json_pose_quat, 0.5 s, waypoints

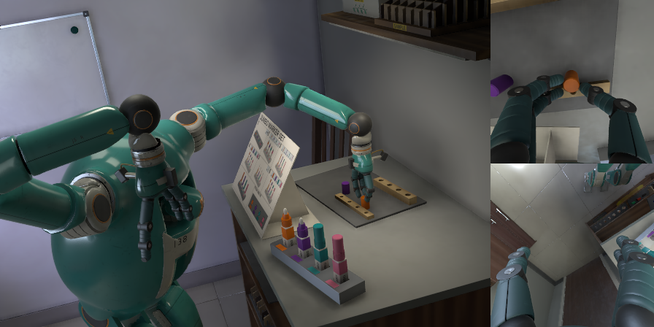R 307 -314 346, 0 0 -100, 0 100 0, 126, tips 0 -75 146, 12 74 147, -12 74 147. L 519 451 53, 0 0 -100, 55 -83 0, 23, tips 0 19 143, 12 -21 145, -12 -21 145. Base. Camera 861 -1082 832, -40 84 -37, 92 37 -14
{"right": {"position": [0.307, -0.314, 0.346], "rotation": [0.001, 0.000, 1.000, 0.001], "gripper": 0.126, "thumb": [0.000, -0.075, 0.146], "index": [0.012, 0.074, 0.147], "middle": [-0.012, 0.074, 0.147]}, "left": {"position": [0.519, 0.451, 0.053], "rotation": [0.001, -0.957, -0.289, -0.001], "gripper": 0.023, "thumb": [0.000, 0.019, 0.143], "index": [0.012, -0.021, 0.145], "middle": [-0.012, -0.021, 0.145]}, "base": [0.000, 0.000, 0.000]}

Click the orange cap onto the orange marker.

{"left": {"position": [0.519, 0.450, 0.038], "gripper": 0.033, "thumb": [0.000, 0.026, 0.145], "index": [0.012, -0.025, 0.147], "middle": [-0.012, -0.025, 0.147]}}
